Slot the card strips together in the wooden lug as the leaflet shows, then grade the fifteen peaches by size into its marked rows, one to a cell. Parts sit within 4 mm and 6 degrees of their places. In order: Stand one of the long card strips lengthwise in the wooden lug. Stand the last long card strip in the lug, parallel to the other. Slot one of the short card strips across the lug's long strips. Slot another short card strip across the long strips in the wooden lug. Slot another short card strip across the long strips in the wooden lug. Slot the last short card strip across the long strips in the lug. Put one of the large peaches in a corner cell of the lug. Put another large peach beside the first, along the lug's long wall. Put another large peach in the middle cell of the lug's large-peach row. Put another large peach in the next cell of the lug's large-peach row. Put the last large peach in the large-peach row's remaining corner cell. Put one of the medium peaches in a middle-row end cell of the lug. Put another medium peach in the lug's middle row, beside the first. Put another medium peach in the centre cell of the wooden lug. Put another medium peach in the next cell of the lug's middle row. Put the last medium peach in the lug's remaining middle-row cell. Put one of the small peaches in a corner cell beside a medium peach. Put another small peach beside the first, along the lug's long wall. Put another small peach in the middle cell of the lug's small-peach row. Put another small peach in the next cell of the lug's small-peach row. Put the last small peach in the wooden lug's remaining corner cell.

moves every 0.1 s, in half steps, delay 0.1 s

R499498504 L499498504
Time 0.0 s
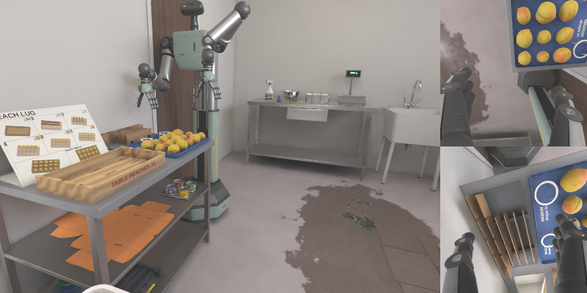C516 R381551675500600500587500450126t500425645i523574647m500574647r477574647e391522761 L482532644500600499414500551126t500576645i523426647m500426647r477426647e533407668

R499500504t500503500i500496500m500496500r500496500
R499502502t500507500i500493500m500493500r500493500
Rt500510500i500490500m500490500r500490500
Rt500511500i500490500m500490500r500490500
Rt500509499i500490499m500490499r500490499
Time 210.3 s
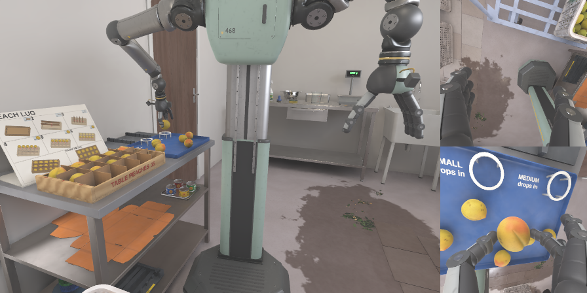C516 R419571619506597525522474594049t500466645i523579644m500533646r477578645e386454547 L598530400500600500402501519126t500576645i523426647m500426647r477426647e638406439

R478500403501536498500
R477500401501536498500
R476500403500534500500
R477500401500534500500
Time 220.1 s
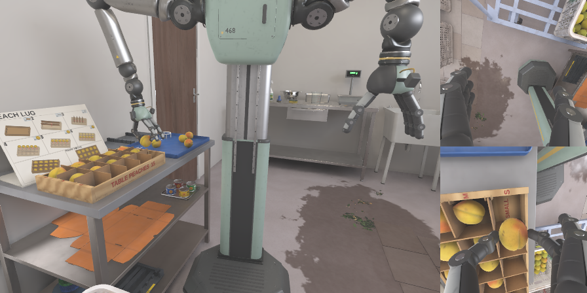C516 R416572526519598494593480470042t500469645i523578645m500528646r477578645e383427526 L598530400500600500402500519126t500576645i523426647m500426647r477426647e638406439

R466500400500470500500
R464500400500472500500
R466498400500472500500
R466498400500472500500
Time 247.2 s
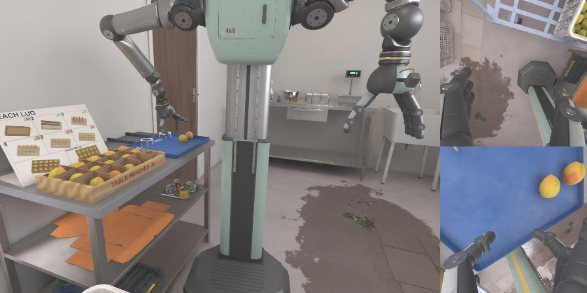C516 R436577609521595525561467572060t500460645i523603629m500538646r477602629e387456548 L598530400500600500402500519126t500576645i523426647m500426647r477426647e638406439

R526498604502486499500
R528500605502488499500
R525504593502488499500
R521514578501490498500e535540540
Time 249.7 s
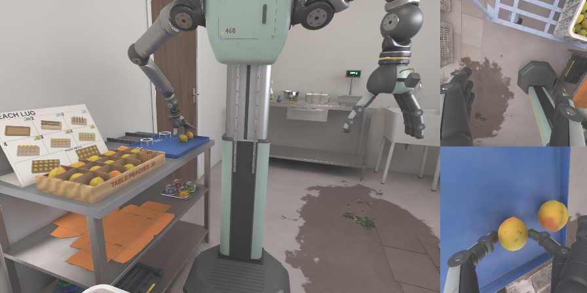C516 R445596639519594529550465579043t500468645i523597634m500529646r477595635e405478568 L598530400500600500402500519126t500576645i523426647m500426647r477426647e638406439

R500482500i500493505r500493504
R500462500i500493505r500495504
R499438498
R499422489500502500500
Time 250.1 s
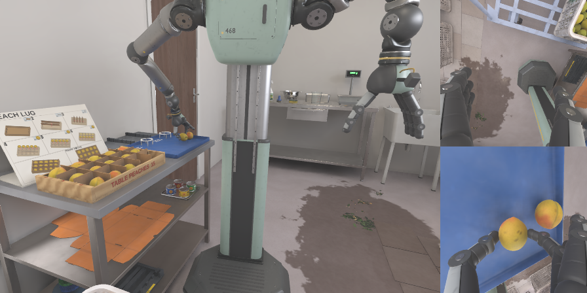C516 R445592639519594530550465579042t500469645i523590639m500528646r477587641e404476567 L598530400500600499402500519126t500576645i523426647m500426647r477426647e638406439

R495418472499504502500
R489428449498508501500i500501500
R482450427498512501500
R476472409497514503500
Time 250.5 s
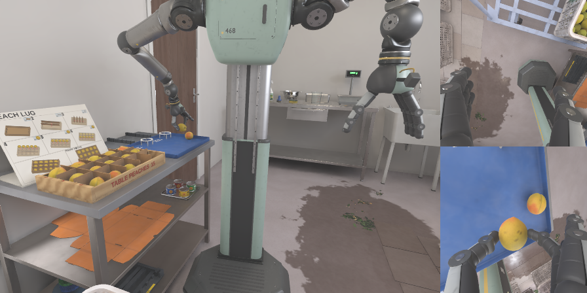C516 R444576633519594529553466577042t500469645i523588641m500528646r477587642e395465561 L598530400500600499402500519126t500576645i523426647m500426647r477426647e638406439

R475490400497514503500
R475498398498516501500
R476500396496516501500
R475500398495516503500
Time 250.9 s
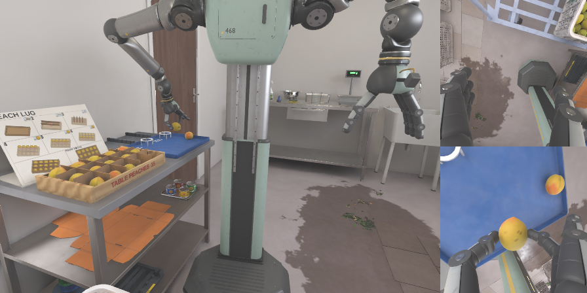C516 R438572611520595525562468571042t500469645i523587641m500528646r477587642e387455548 L598530400500600500402500519126t500576645i523426647m500426647r477426647e638406439

R477500401497516503500
R477500401497516503500
R475500398497514503500
R477500401498514501500
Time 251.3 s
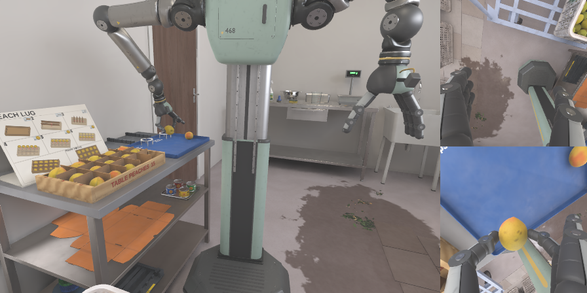C516 R431572585520596520572472563042t500469645i523587641m500528646r477587642e382443535 L598530400500600500402500519126t500576645i523426647m500426647r477426647e638406439

R477500401498516501500
R475500398497516503500
R475500398495514503500
R477500401495514503500
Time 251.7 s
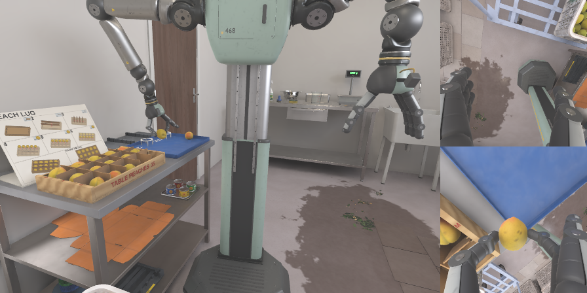C516 R426572565520596517579474556042t500469645i523587641m500528646r477587642e382436529 L598530400500600500402500519126t500576645i523426647m500426647r477426647e638406439

R475500398497516503500
R477498399498516501500
R475498398498516501500
R475500400497514503500
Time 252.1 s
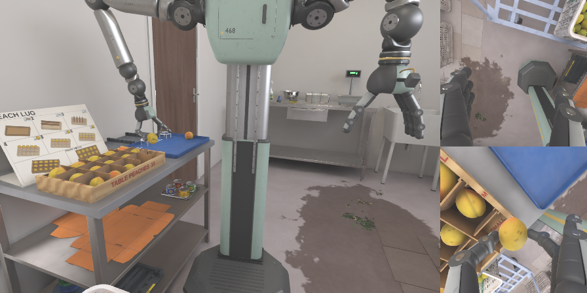C516 R420572539520597512586477546042t500469645i523587641m500528646r477587642e382429525 L598530400500600500402500519126t500576645i523426647m500426647r477426647e638406439

R477508405497514503500
R480516412497514503500
R485538438498510501500
R491560464
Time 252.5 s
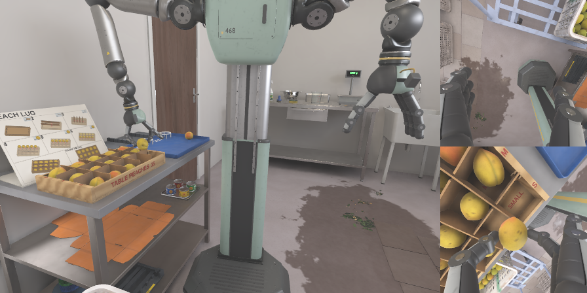C516 R415575519519598508591480537042t500469645i523587641m500528646r477587642e382433527 L598530400500600500402500519126t500576645i523426647m500426647r477426647e638406439

R501570488499502502500
R504566501
R507550504
R507532504
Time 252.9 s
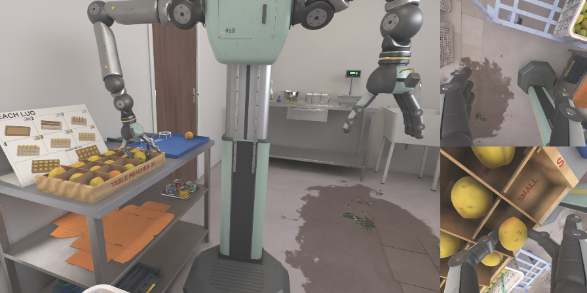C516 R414588516519598507591480535042t500469645i523587641m500528646r477587642e382447531 L598530400500600500402500519126t500576645i523426647m500426647r477426647e638406439

R506516502
hold
hold
hold
